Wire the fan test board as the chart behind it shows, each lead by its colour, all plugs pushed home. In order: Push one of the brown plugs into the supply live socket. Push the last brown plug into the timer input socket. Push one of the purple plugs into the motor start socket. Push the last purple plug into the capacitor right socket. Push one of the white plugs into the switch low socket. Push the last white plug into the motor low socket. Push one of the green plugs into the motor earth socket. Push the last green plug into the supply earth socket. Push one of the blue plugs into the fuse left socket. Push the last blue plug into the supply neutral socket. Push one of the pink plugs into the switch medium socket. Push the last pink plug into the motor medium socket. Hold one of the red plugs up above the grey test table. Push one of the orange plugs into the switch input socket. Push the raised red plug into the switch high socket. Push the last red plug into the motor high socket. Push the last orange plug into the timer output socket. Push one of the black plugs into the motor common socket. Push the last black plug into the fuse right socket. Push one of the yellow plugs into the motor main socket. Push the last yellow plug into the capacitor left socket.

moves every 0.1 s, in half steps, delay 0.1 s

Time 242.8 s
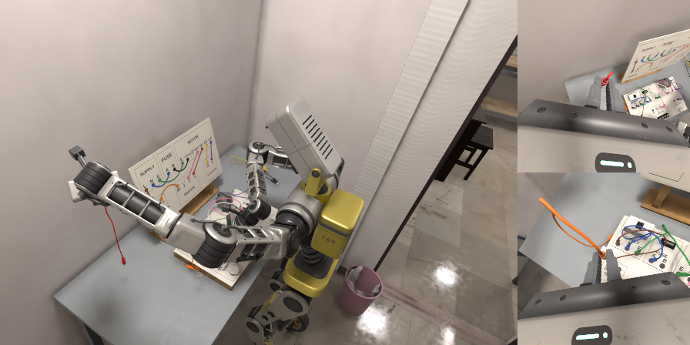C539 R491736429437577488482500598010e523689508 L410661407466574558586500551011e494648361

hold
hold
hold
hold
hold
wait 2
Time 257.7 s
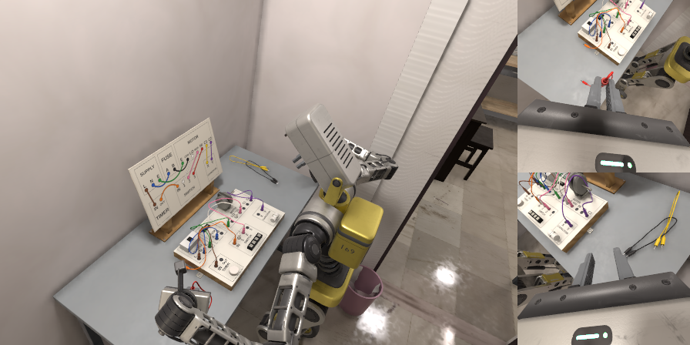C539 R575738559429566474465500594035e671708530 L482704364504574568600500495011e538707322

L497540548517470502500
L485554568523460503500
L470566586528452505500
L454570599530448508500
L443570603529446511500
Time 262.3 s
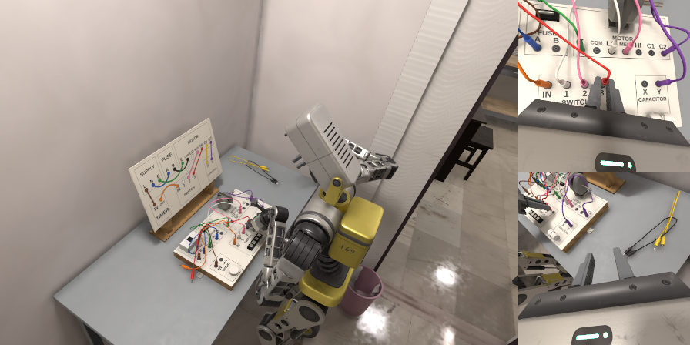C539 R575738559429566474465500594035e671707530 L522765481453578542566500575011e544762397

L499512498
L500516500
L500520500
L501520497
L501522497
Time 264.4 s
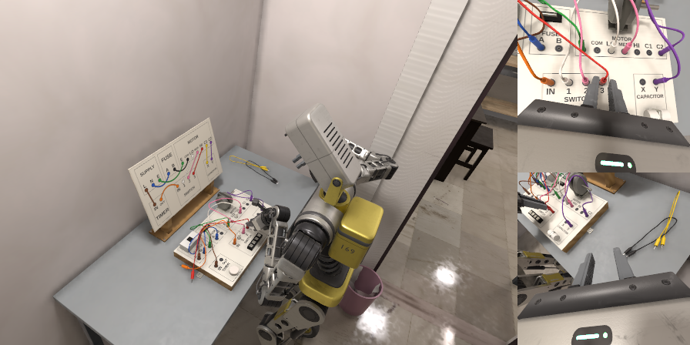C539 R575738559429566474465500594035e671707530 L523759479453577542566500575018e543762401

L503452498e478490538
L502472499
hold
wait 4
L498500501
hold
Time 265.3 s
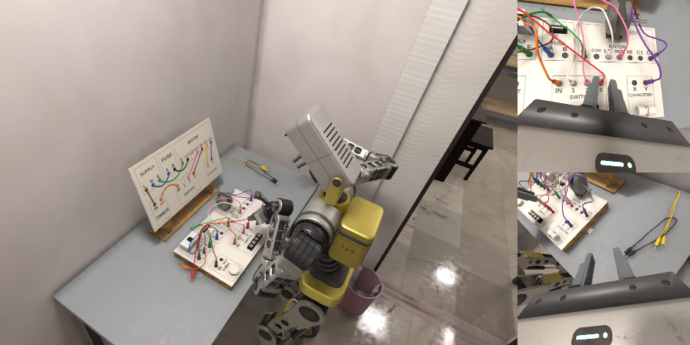C539 R575738559429566474465500594035e671707530 L524752479453577542566500575018e541760406

hold
hold
Le485496502
L501500502e461490499
Le444484499
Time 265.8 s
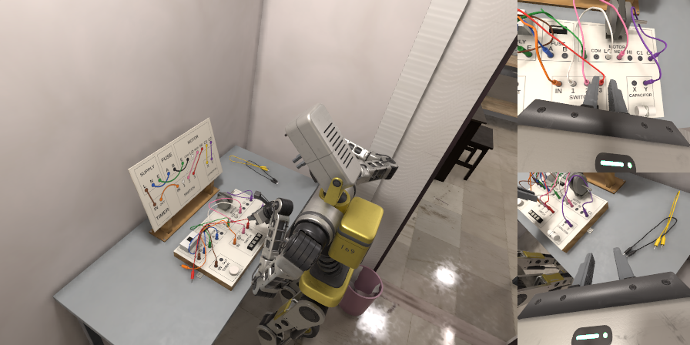C539 R575738559429566474465500594035e671708530 L524752479453577542566500575018e537760406

Le440480499
Le447480500
hold
hold
L500500500
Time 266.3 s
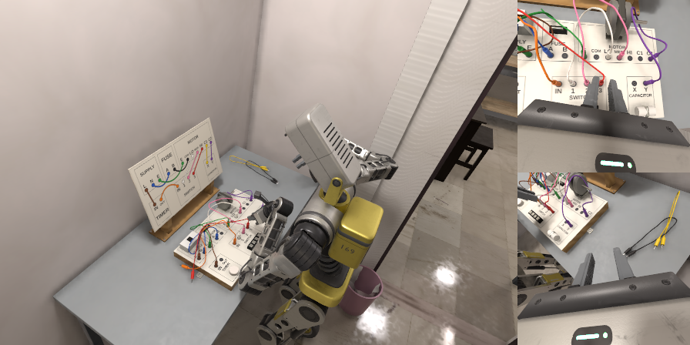C539 R575738559429566474465500594035e671707530 L523752479453577542566500575018e527756406

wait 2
L490490503501498502518
L476478506502496503500e504500511
L457462508507494508500e511500519
L442452507509490511500e502496520
L429454496510488513500
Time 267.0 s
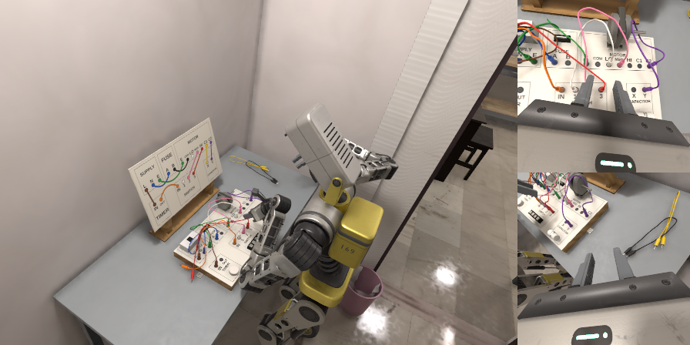C539 R575738559429566474465500594035e671708530 L515745480447573542563500578036e528756409

L420464480510488513500
L415478463510488513500
L415484454510488513500
L417488450508488514500
L423490452508488514500
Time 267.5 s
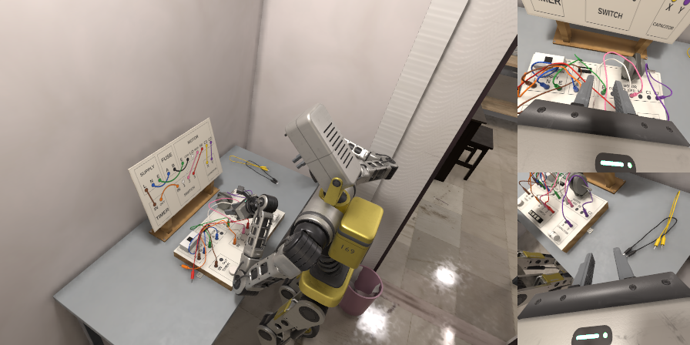C539 R575738559429566474465500594035e671708530 L495739473436564542554500584036e520754397

L442492462506490510500
L461496476504494507500
L482498489
hold
hold
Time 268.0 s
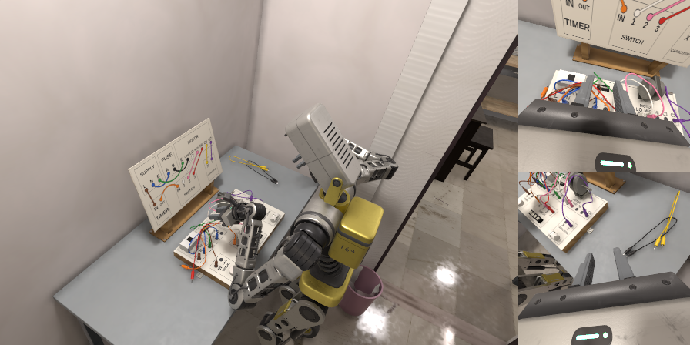C539 R575738559429566474465500594035e671708530 L484737465429558540550500587036e519753389

hold
Le478486489
Le451466477
Le436452472
L498500501500500500500e433444475
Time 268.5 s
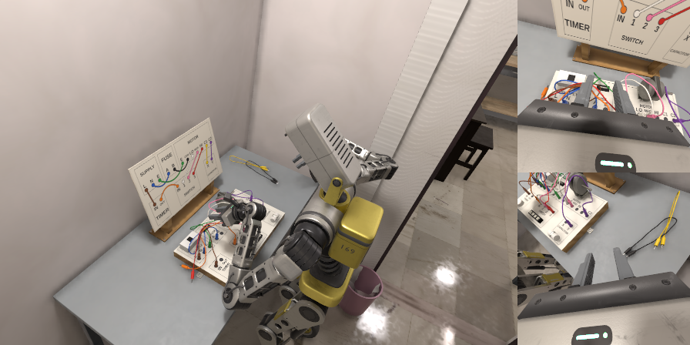C539 R575738559429566474465500594035e671707530 L484737465429558540549500587036e511747386

Le437440478
Le442438482
Le447436486
Le452434488
Le457432492
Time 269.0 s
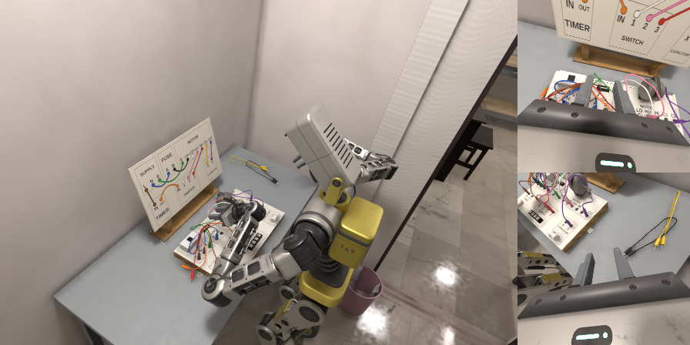C539 R575738559429566474465500594035e671707530 L484737466429557540549501587036e496730382

Le460432495
Le462430498
Le467426502
L502500499e472428504
Le477426508
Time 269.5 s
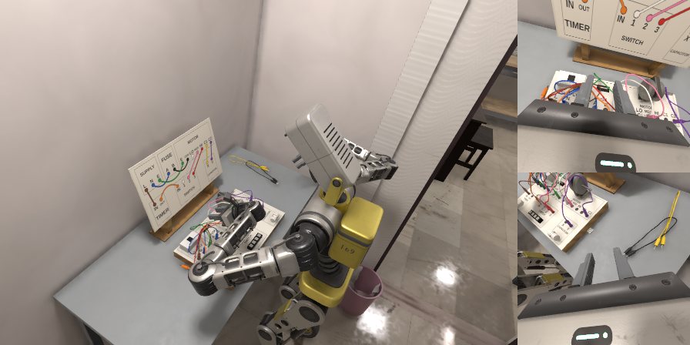C539 R575738559429566474465500594035e671707530 L484737465429557540549500587036e487712382

Le480428509
Le485428513
Le489430518
hold
hold
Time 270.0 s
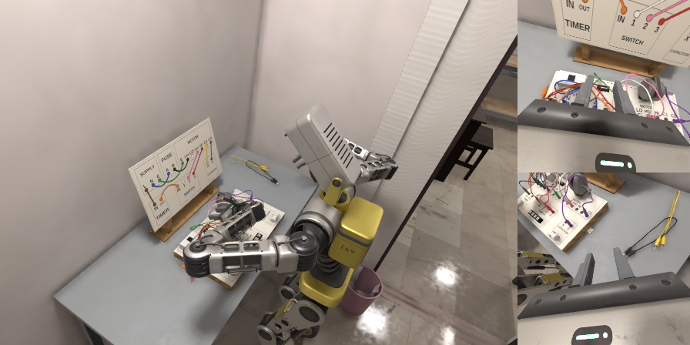C539 R575738559429566474465500594035e671708530 L484737465429557540549500587036e483695385

hold
L497502495498504497500
L495504487493510492500
L493506474488518484500e510474435
L488508463482526476500e518464414
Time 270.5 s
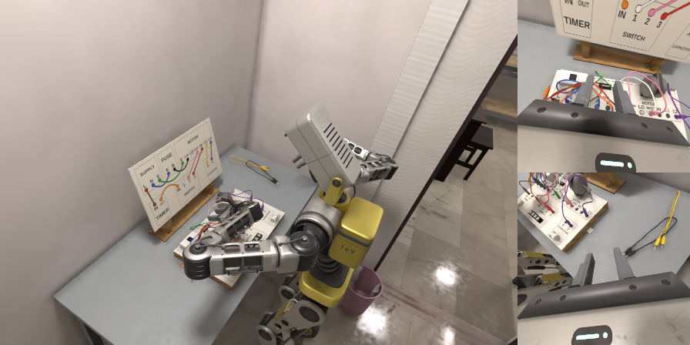C539 R575738559429566474465500594035e671708530 L483738462438566543558501582036e484693377

Re500498500 L486510451473534469500e530462398
Re502498499 L485510440470540466500e537464402
L484510435465544467500
L483510434462544469500
L482510432459544472500
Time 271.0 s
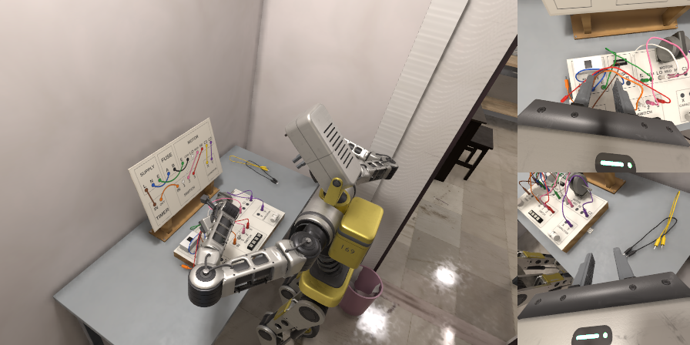C539 R575738559429566474465500594035e671707530 L479741447472589536581502558036e492684355

L483510429458544473500
L482508427455546477500
L480506427454546482500
L480512431454542487500
L481520437457538489500
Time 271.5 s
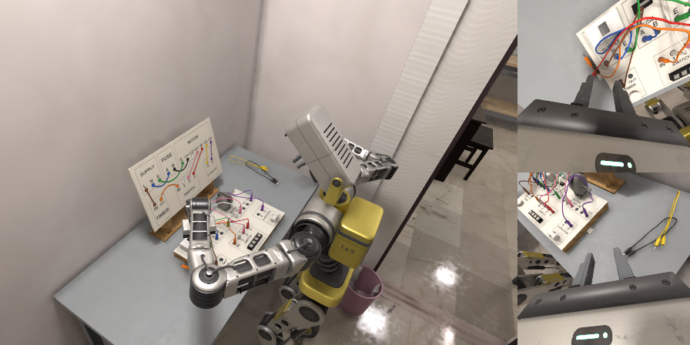C539 R575738559429566474465500594035e671707530 L473743427499600500598501518036e492682356

L483536450467528494500
L488552466477520497500e491506517
L494568481488510500500
L499576494496504500500
L500576500
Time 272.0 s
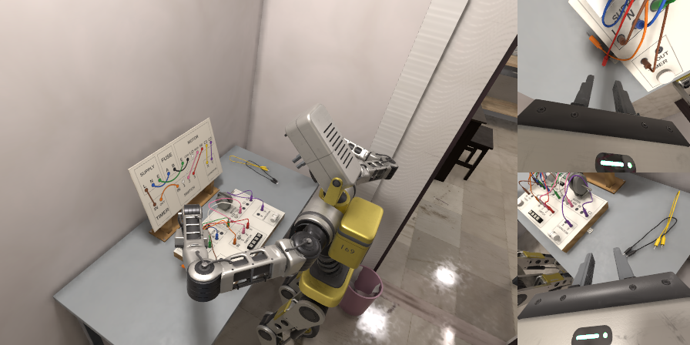C539 R575738559429566474465500594035e671707530 L471757420501599486600499505036e489685361

L500566500
L500548500
L500530500
L500514500
hold
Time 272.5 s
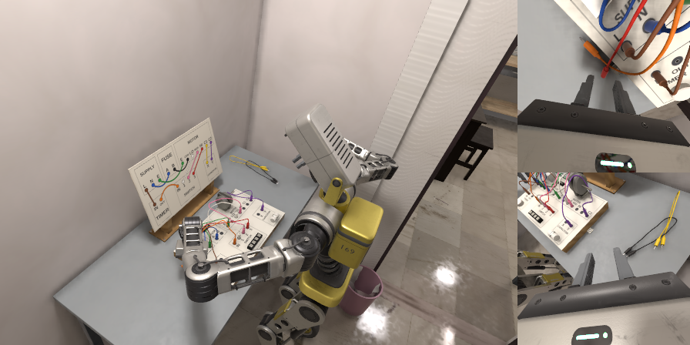C539 R575738559429566474465500594035e671707530 L471769420501599486600500505036e488690363

hold
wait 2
L500512500501502502485
L500524500503504501500
L500532500
L501534502503502501500
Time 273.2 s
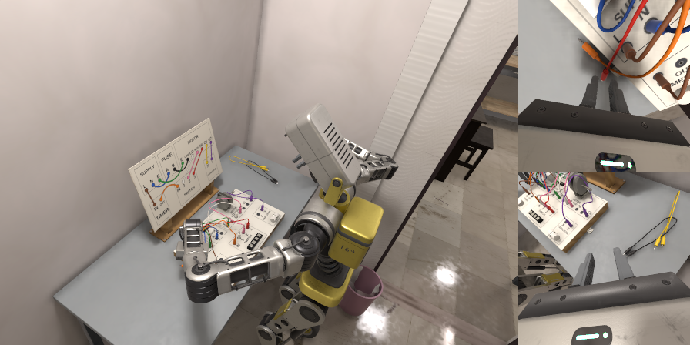C539 R575738559429566474465500594035e671707530 L471772420500599487600500503021e488692363

L501528502e496502509
L500518500e498502505
L498508501500500500500e500502500
hold
hold
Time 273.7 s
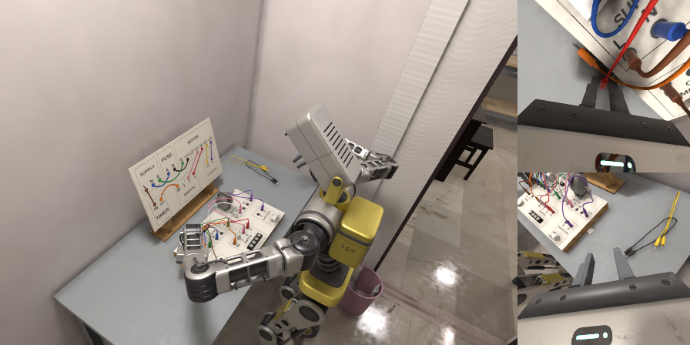C539 R575738559429566474465500594035e671707530 L471778420500599488600500503021e488693364

L500498500500500500479
hold
hold
hold
hold
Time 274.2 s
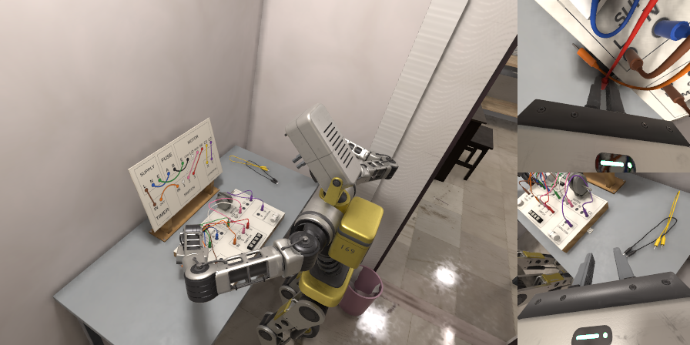C539 R575738559429566474465500594035e671707530 L471777420500599488600500503010e488693364

hold
L500492500
L500482500
L501466502
L499452503
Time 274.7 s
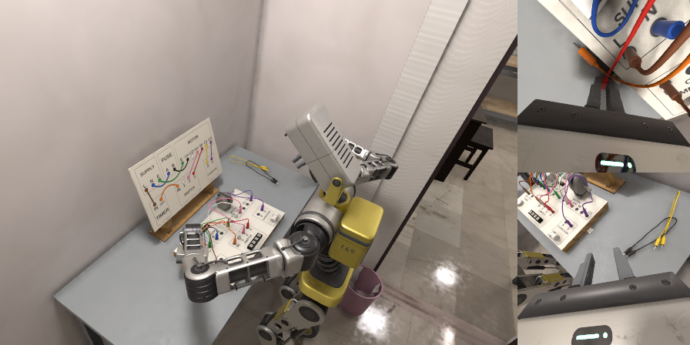C539 R575738559429566474465500594035e671707530 L471775420500599488600500503010e488691363

L493436513504496500500
L489426522507492501500
L480418534513488502500
L477414545517486502500e500468504
L474412551519482501500
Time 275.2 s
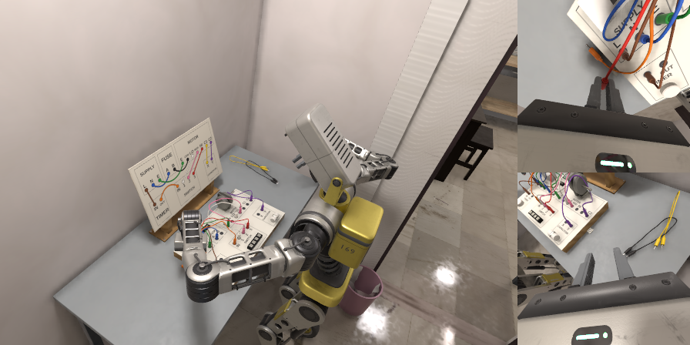C539 R575738559429566474465500594035e671708530 L468756426500600495600501509010e489685362

L475412558520482503500
L484418562520482503500
L498426565521482504500
L515434572519480505500
L532442578520480507500e493472529
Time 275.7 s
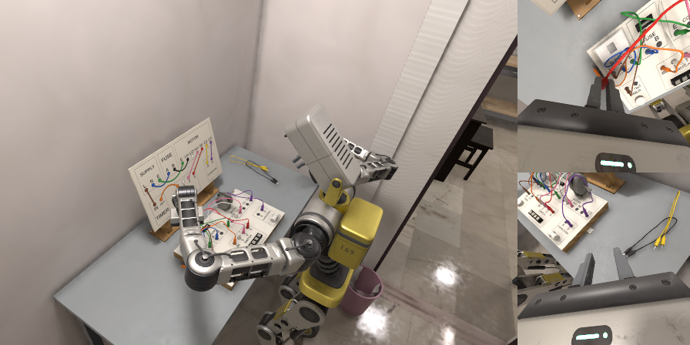C539 R575738559429566474465500594035e671708530 L464734442496599513597501526010e487679367

L544448583520482507500
L550454582520482507500
L553468583520482507500
L556480583520482507500
L559496581519482510500e494482554
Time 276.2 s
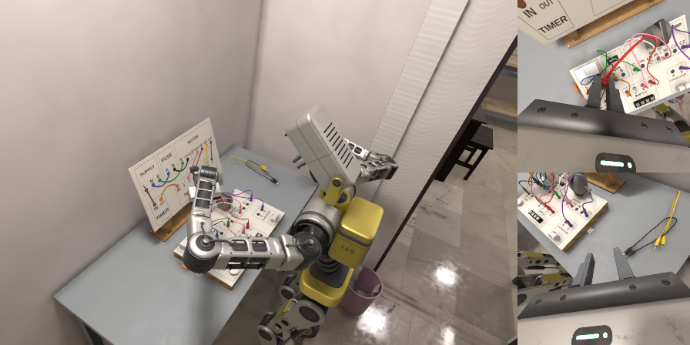C539 R575738559429566474465500594035e671707530 L477723464486595528590501543010e485673378

L561510580519480510500
L563520579519480510500
L565526578518480511500
L566528580518482511500
L566526580518482511500
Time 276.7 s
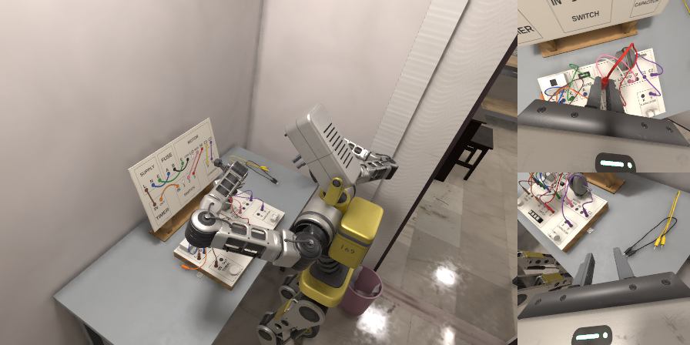C539 R575738559429566474465500594035e671707530 L494727485471587539581501558010e485672399

L565526578518482513500e520506610
L563528575517480514500e533506617
L559530572514482513500
L553534566513484511500
L542546550512488509500
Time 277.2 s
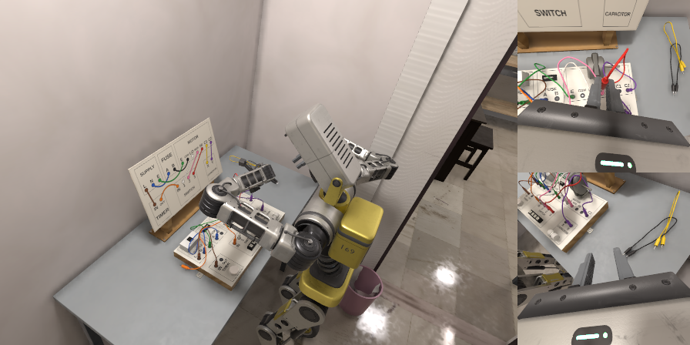C539 R575738559429566474465500594035e671707530 L510734506454577545571501571010e493676428

L530558534508492507500
L517570518505496504500e522544540
L507578508e514544524
L501578502e508544514
L499570498e507542508
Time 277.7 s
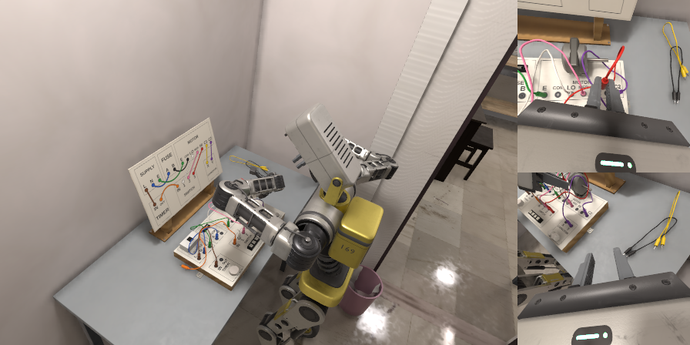C539 R575738559429566474465500594035e671707530 L516752512448572546567500575010e498687438

L498554497e506534506
L498536497e504524503
Re500502500 L499522494e500512500
L496512493
hold
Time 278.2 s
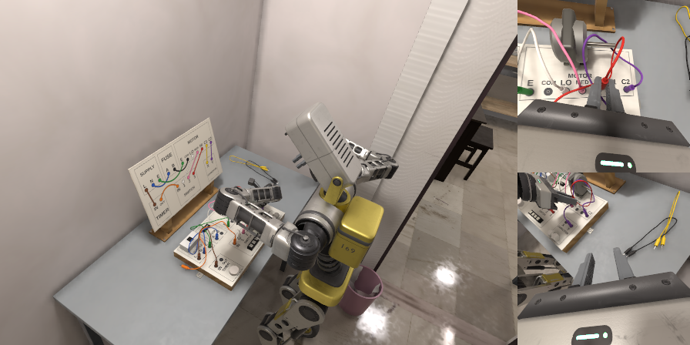C539 R575738559429566474465500594035e671708530 L515763511448572546567500574010e499693439

L498500497500498500500
hold
hold
hold
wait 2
L498502501501508502500
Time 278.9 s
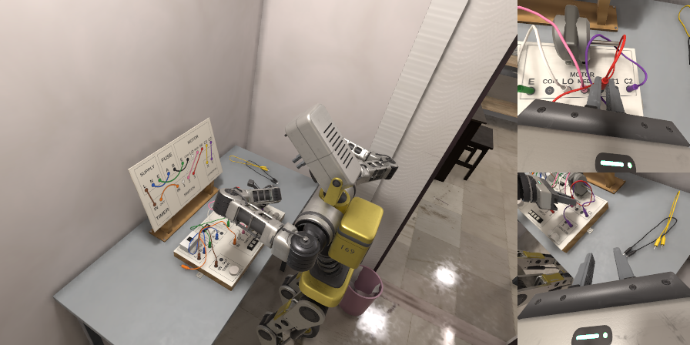C539 R575738559429566474465500594035e671708530 L515763511448572546566500575010e498693438

L498504501502514503500
L499504498504516503500
L499506498504516503500
L500508500
L500508500
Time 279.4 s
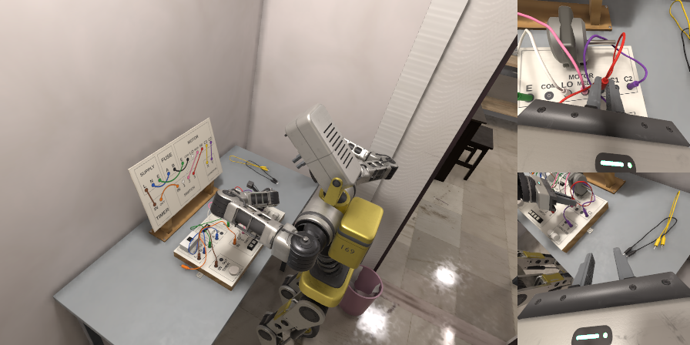C539 R575738559429566474465500594035e671708530 L515764511452570554575500566010e496693436

L500508500
L500508500
L502506499499502498500
L503504494496500497500
L507504492495500496500
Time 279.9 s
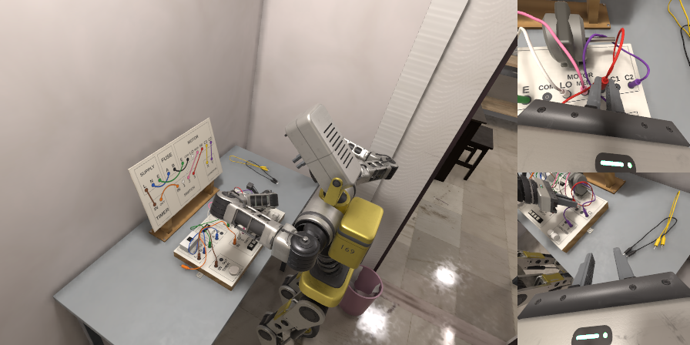C539 R575738559429566474465500594035e671707530 L515766511453570554575500566010e496694435

L509506488493500495500
L511508487485500490500e501490502
L509508488480500484500e501486502
L505510493491500491500e501494502
L503512494503500501500
